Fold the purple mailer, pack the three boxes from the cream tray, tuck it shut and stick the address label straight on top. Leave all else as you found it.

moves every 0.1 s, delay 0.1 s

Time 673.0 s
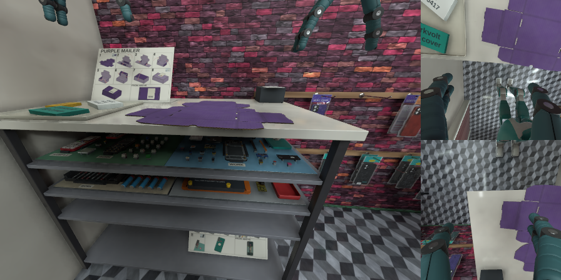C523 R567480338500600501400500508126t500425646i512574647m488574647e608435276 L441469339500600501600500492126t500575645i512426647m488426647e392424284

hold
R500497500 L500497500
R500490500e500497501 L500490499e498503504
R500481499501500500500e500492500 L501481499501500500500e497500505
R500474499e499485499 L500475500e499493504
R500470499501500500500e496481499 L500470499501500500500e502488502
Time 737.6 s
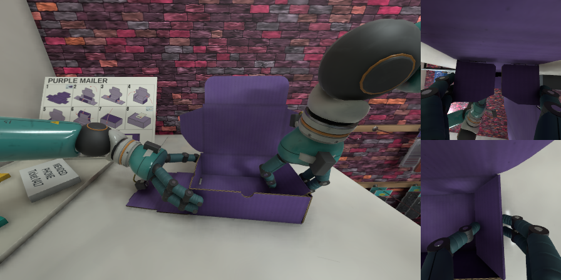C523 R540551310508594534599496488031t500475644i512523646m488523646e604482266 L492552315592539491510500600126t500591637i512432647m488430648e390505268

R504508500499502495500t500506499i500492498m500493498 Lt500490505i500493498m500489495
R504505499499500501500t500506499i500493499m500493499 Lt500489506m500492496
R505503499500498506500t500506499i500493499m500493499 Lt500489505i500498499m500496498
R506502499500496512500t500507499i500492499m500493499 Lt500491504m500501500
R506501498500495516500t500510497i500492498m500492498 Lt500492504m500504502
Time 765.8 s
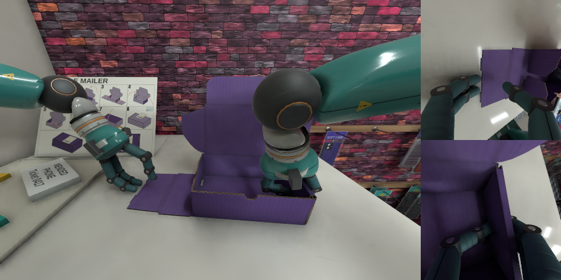C523 R543557310537588529592468479002t500496638i512514646m488514647e591486273 L458556321552585494585447492038t500529646i512474646m488474646e382485270

L513502499i500496501
L512496499m500497501
L510490499
L509486499m500503500
L509484500500500498500i500505500m500506500
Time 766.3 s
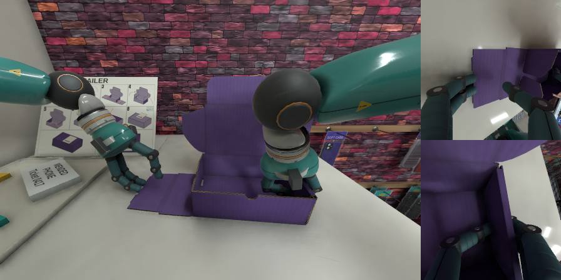C523 R543556309537588529592468479002t500496638i512515646m488514647e591486273 L461553320551586494585448492046t500529646i512466647m488466647e383484271

L509485500500500497500i500508499m500508499
L509487500i500510499m500511499
L508492500i500512498m500512498
Li500513498m500513498
Li500513498m500513498
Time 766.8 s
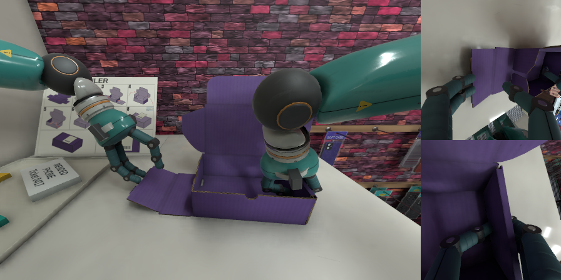C523 R543557310537588529592468479002t500496638i512514647m488514647e591486273 L463547320552585495585448492045t500529646i512467647m488467647e383481271

Li500512498m500513498
Li500512498m500512498
Lm500512498
hold
Li500510499
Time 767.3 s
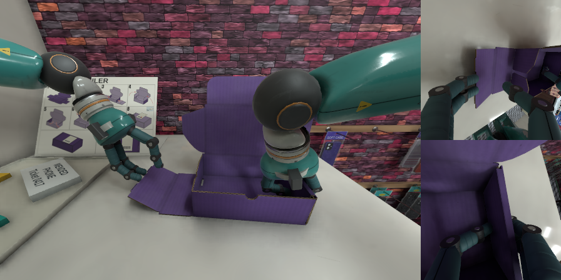C523 R543557310538588529592468479002t500496638i512514647m488514647e591486273 L462547321552585495585448492040t500529646i512472646m488472646e383481271

Li500509499
Li500508499
Lm500508499
L509501500
L511498500i500507499
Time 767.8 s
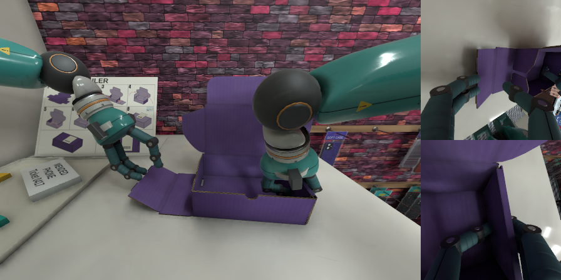C523 R543557310538588529592468479002t500496638i512514647m488514647e591486273 L462546321552585495585448493038t500529646i512474646m488473646e383481271

L507498500i500506500m500507499
L495505501
L486513502m500505500
L486517502i500503500m500502500
L490519502500500500500i500497500m500497501
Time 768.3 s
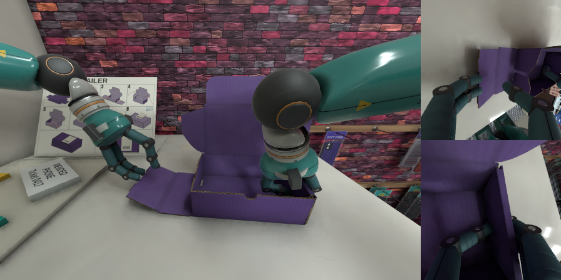C523 R543556310537588529592468479002t500496638i512514647m488514647e591486273 L459549321553584494584446492033t500529646i512478646m488479646e381483269

L495521501i500494500m500494501
L501518500500500501500m500494501
L507509500i500496500
L511503500m500497500
L513502499i500497501
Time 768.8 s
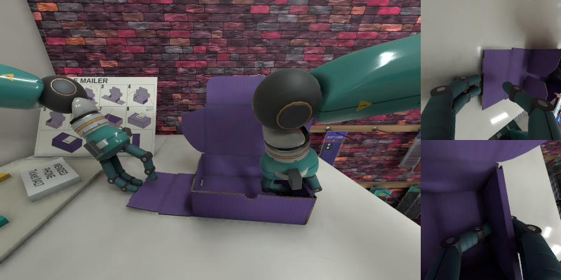C523 R543557310537588529592468479002t500496638i512514647m488514647e591486273 L458556321552585495585447492037t500529646i512474646m488475646e382486269

L512499499i500497501m500496500
L510493499
L509488499
L508485500i500504500m500504500
L508485500499501498500i500506500m500506500
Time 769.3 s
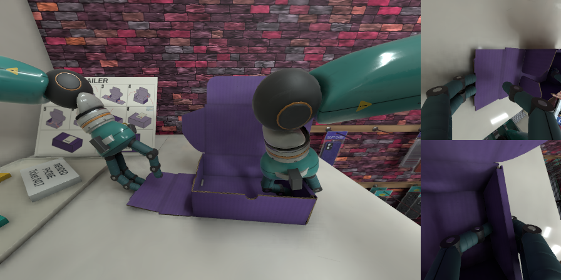C523 R543556309537588529592468479002t500496638i512514647m488514647e591486273 L461552320552586495585448492046t500529646i512466647m488466647e383484270

L508486500499501497500i500508500m500508500
L508489500i500509500m500509500
Li500509499
Li500508499m500507499
Lm500506499
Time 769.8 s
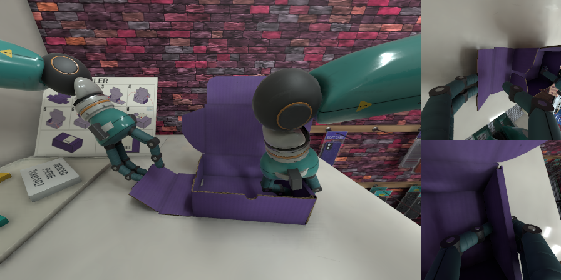C523 R543557310537588529592468479002t500496638i512514647m488514647e591486273 L463547321553585494584447492041t500529646i512471647m488471647e383482271

L504501499500500499500
Li500504499
hold
hold
Li500502500m500502500
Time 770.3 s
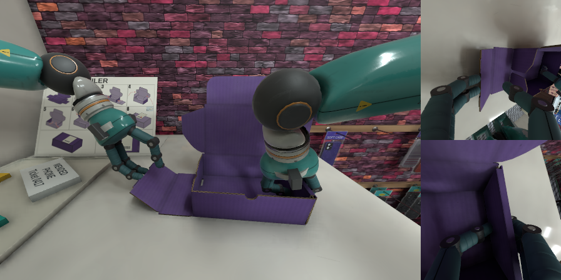C523 R543557310537588529592468479002t500496638i512514647m488514647e591486273 L463547320553584495584446492037t500529646i512474646m488474646e382482270

Li500501500m500501500
L505496503497498496500
L509483510492491489500i500500501
L512472517487485483500i500499501m500500501e502502502
L516468519484484482500i500498500
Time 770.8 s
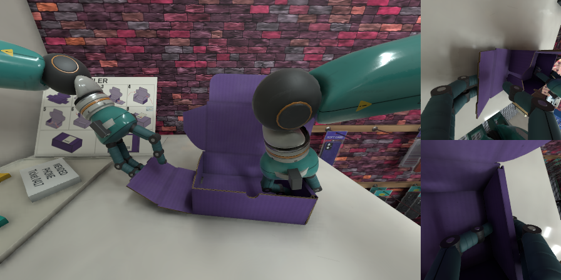C523 R543556310537588529592468479002t500496638i512515647m488514647e591486273 L466542323562578493578438504038t500529646i512475646m488474646e383483271

L520471518485486485500i500498500m500499500
L523477514486488492500m500501499
L523483511489490499500
L524488509494495503500
L525492507
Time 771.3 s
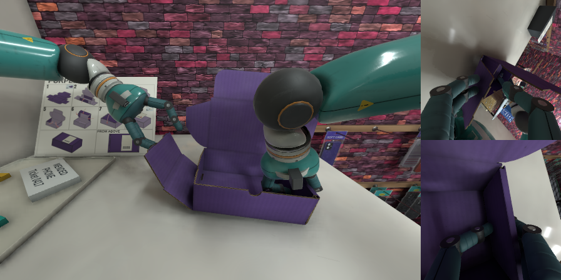C523 R543556310537588529592468479002t500496638i512515647m488514647e591486273 L477528330576565492563431536040t500529646i512473647m488471647e389482276

L527496503500500497500
L525499497502501493500
L516502490508504491500m500502499
L509503484513506490500
L504502482515507490500
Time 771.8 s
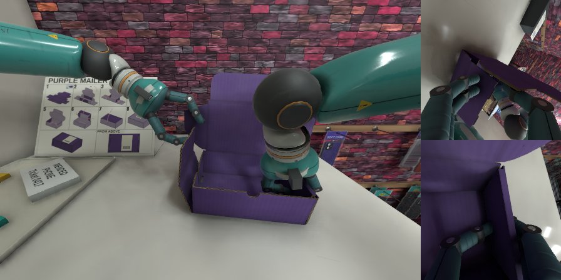C523 R543556309537588529592468479002t500496638i512515647m488514647e591486273 L489526328581558493558423528039t500529646i512473647m488473646e390487276

L504502484513506492500
L502502492507503496500m500500501
L501501498502501499500
L501501501m500499501
hold
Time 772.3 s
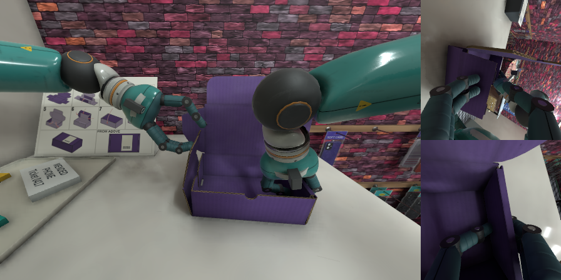C523 R543556310537588529592468479002t500496638i512515647m488514647e591486273 L490527322586552496552415512039t500529646i512473647m488474646e387490273

hold
R503508499500499505500 L505503497504502498500m500498500
R504508499500498510500 L509506492509505496500
R504508499500497512500 L511507490510506496500
R504509499500497511500 L510506490510505496500
L509505491510504496500m500499501
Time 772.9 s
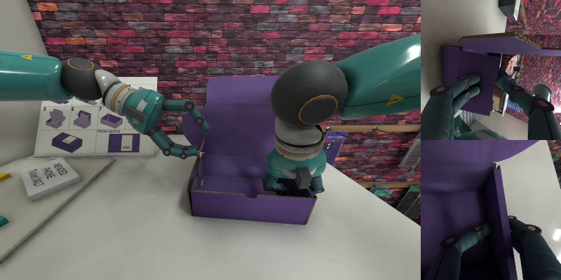C523 R543556309525591532596480482002t500495639i512514646m488514647e599485269 L493528319588548496548412499039t500529646i512473647m488472646e387495271

L509506491509504496500
L510505491509504496500m500498501
L510505491508504496500
L511507494505503497500
L512509498501501497500
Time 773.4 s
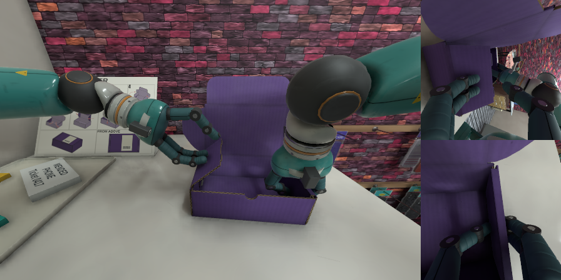C523 R543556309522592533597483483003t500494639i512514646m488514647e600485268 L498531314591542497541411481039t500529646i512473647m488473646e388501269

L510510500500500499500m500497501
L507509500
L507509500499500501500m500496501
R502510499 L507509500499500501500m500495501
L504507501
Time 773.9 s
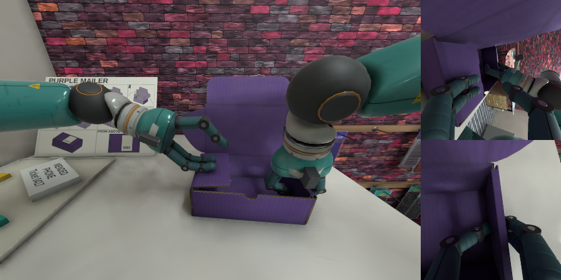C523 R543556310522592533597483483003t500494639i512514646m488514647e600485268 L502534313591542496540411480038t500529646i512473647m488475647e390503270

Lm500493501
hold
L501504501m500492501
L500503501
L495496502m500491501
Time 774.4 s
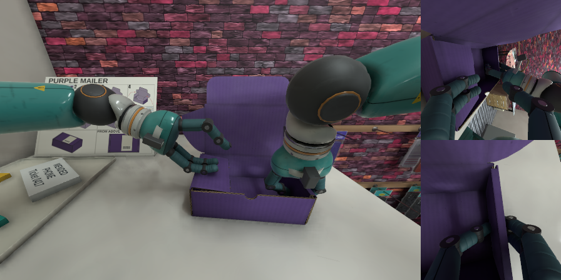C523 R543556309522592533597483483003t500494639i512514646m488514647e600485268 L502535313591542497541411480038t500529646i512473647m488475647e391503270

L488488502m500491500
L477480504500499501500m500492500e483481495
L467477505500499503500m500495500
L460483506500499505500m500498500
L457494506500499506500
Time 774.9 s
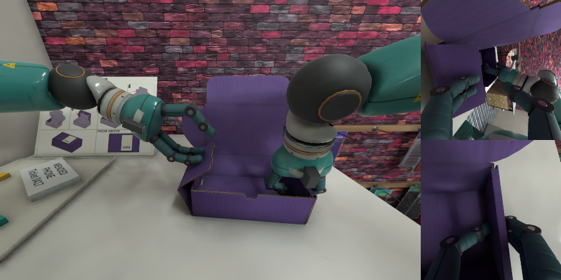C523 R543556309522592533597483483003t500494639i512514646m488514647e600485268 L491526314589545498544412480042t500529646i512473647m488466647e381494266

L456504506500499506500m500504500
L458510505500500506500m500505500
L467511504500500505500m500505500
L477509504500499504500
L488506503
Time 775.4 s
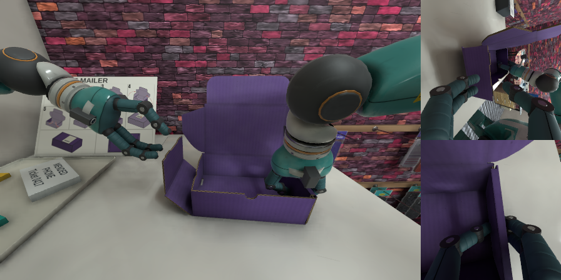C523 R543556309522592533597483483003t500494639i512514646m488514646e600485268 L470529317584554499553418480040t500529646i512473647m488471647e374489259

hold
hold
hold
L498520505
L497537508
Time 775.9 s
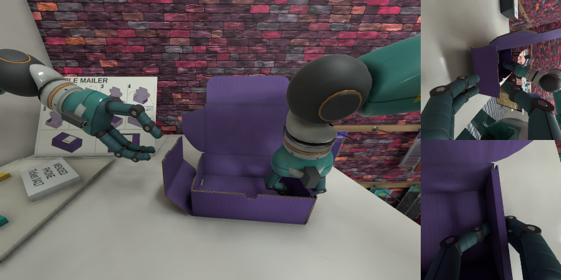C523 R543556309522592533597483483003t500494640i512514646m488514646e600485268 L467532318583555500554418480040t500529646i512473647m488471647e374491259

L505539506500500500500
L516528503
L524513500501499503500
L527498498501499506500
L528491497500499507500e508482518
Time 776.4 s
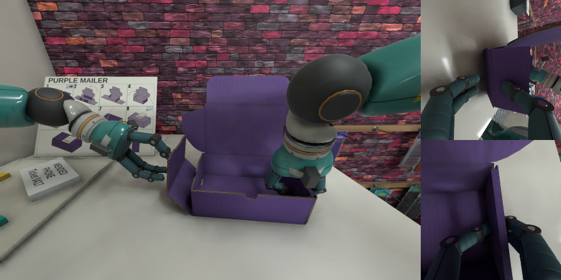C523 R543556309522592533597483483003t500494640i512514646m488514646e600485268 L476543319581558501557421479040t500529646i512473647m488471647e380497263

L527492497500499508500e510481519
L526496498502498510500
L525499498505498511500
L524501498506498512500
L522502497506497512500
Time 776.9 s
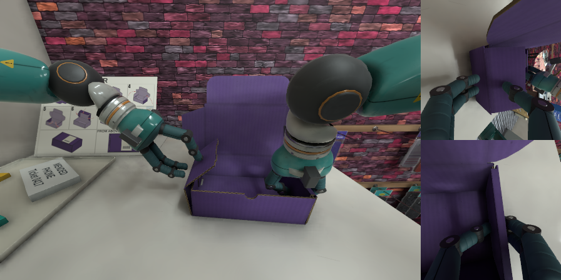C523 R543556309522592533597483483003t500494640i512514646m488514646e600485268 L489541317569572508571434477040t500529645i512473647m488471647e387487274

L515505496505496514500t500501500
L507508496505495516500
L504510496506495517500
L504510496506495517500
L504510496506495517500
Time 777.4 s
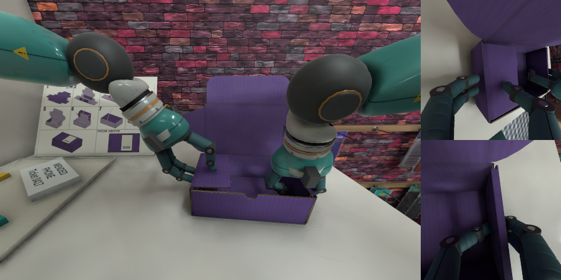C523 R543556309522592533597483483003t500494640i512514646m488514646e600485268 L493545315545586522588459477040t500530645i512473647m488471647e397481282

L503509497506495516500
L502506498504497510500
L501503500
hold
Lt500499500
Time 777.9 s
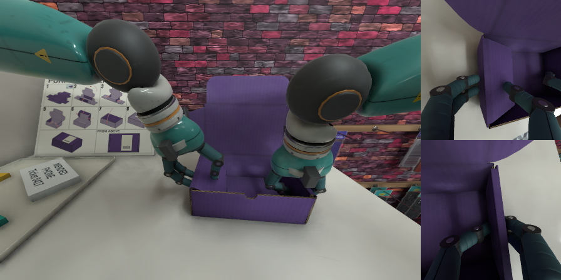C523 R543556309522592533597483483003t500494640i512514646m488514646e600485269 L494547314531590529594474480040t500530645i512473647m488471647e403481285

L501502501500500502500t500500501i500504500m500505499
L503505502500497508500t500501500i500505500m500506499
L506508503501494514500t500501500i500505500m500506500e533495514
L505510504502493517500i500505500m500505500
L502510503502493518500t500499500i500501500m500499500
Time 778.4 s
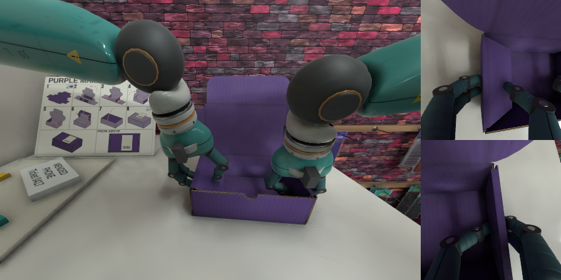C523 R543556309522592533597483483003t500494640i512514646m488514646e600485268 L495550315513594532599491486037t500531645i512476647m488476647e414479289

L500511503501494515500t500493499i500504499m500504499
L499510502501496512500m500503499
L498508502501497509500i500504499m500504499
L498507502500498506500t500496499i500504499m500503499
L497504502499500500500m500503500
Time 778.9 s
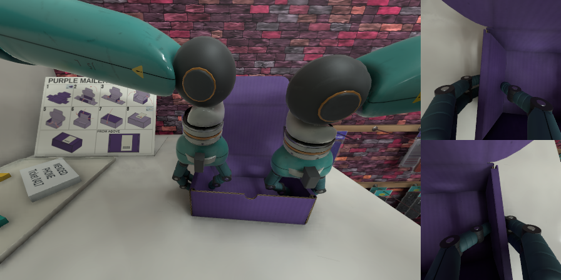C523 R543556309522592533597483483003t500494640i512514646m488514646e600485268 L494553315492594534599511494027t500524644i512481646m488480646e427480292

L496501501499502493500t500497500i500503500
L495499501499504488500m500502500
L495498501499506484500t500496500i500502500m500502500
L495498501498506483500t500495499i500502500m500502500
L495499500498505484500t500493498i500503499m500503499
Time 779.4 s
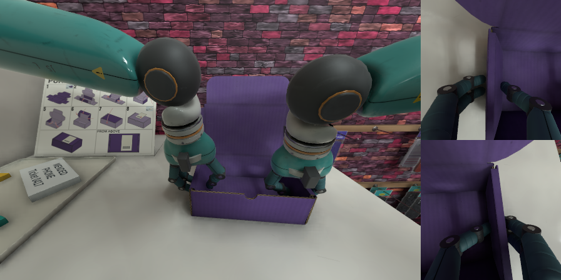C523 R543556309522592533597483483003t500494640i512514646m488514646e600485268 L492553315515594532598489486023t500524645i512484646m488483646e412481288

L497499501499503490500t500492498i500504499m500504499
Lt500491498i500504499m500504499
Lt500491497i500504499m500504499
R500501501500500500500 L500500501t500490497i500505499m500504499
Lt500489497i500506499m500505499
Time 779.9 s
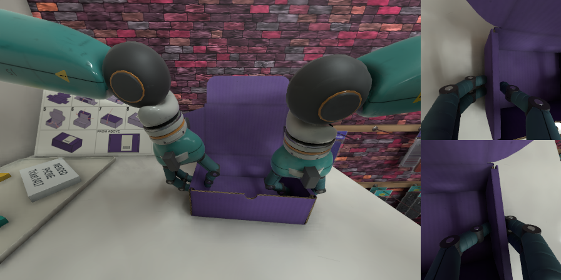C523 R543556309522592533597483483003t500494640i512513646m488513647e600485268 L492553315524592530597481483018t500522645i512486645m488486645e406482286

Rt500511495 L500500501i500507498m500506498
Lt500488496i500508497m500507498
R501502500 Lt500487495i500510496m500509497
Lt500486495
L500501499500501499500
L500500499500501497500t500485494i500511496m500510496
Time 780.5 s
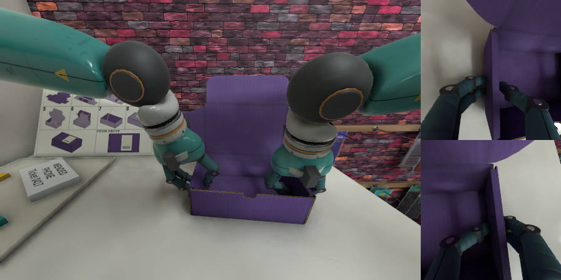C523 R543556309522592533597483483003t500493640i512513646m488513647e600485268 L492553315524592531597480483017t500521645i512486645m488486645e406482286

L499500499500501495500t500484494i500512496m500511496
L499501499499502495500
L499501499499502495500t500482493i500513495m500512496
L500500499500502495500
L500499499500502495500t500480492i500513495
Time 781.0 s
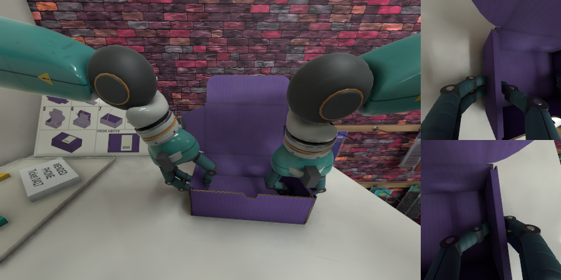C523 R543556309522592533597483483003t500493640i512513647m488513647e600485268 L491552315533590530594472480016t500521645i512487645m488488645e401483283

L499499499499502494500t500479491i500514495m500512496
L499500499499503493500
L499500500499503493500t500477490i500514494m500513495
L500500500499502494500t500476489i500515494
hold
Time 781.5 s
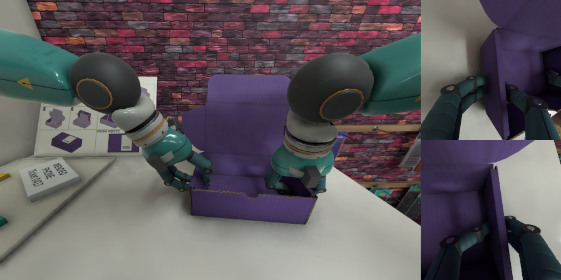C523 R543556309522592533597483483003t500494640i512513647m488513647e600485268 L491552315542587527590463478016t500522646i512488645m488489645e396484280

hold
L500499499500501497500
L499499499500502495500t500475488
L498500500500502494500
L498500500499502494500
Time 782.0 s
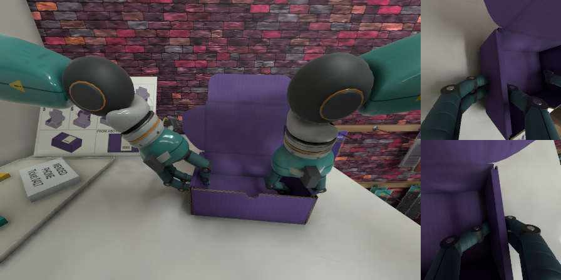C523 R543556309522592533597483483003t500494640i512513647m488513647e600485268 L491552315546585527588459476016t500522646i512489644m488489644e394484279

hold
hold
hold
L500500499500502496500
L499500499500503494500
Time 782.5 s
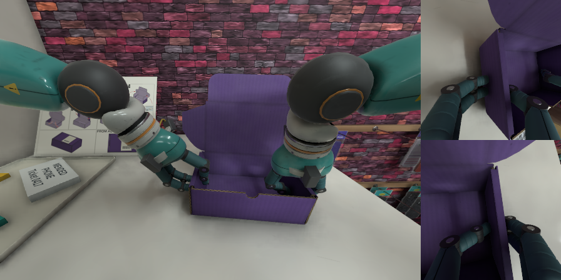C523 R543556309522592533597483483003t500494640i512513647m488513647e600485268 L491552315549583525586456475015t500522646i512489644m488489644e393485278

L499499499499503493500
L499499500499503493500i500513495m500511496
hold
L500499499500501496500
hold
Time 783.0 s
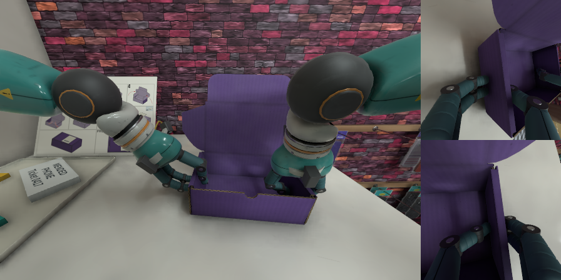C523 R543556309521592533597483483003t500494640i512513647m488513647e600485268 L490552315554580524583451474016t500522646i512489644m488489644e391485276

hold
L502499498500501500500t500480491i500510496m500509497
L503499498500499503500t500493498i500503499m500503499
L503499498500499505500t500501500i500499500m500499500
L503500498500498506500t500503500i500498500m500498500
